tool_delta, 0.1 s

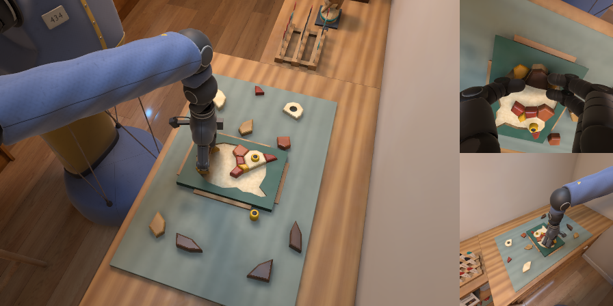R -65 834 560, 0 100 0, 5 0 100, 37, tips 0 -31 159, 15 28 160, -15 29 160. Base. Camera 893, 0 83 56, 100 0 0

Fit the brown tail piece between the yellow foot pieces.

R499500502499500503485t500506497i500494498m500495498 B500500500
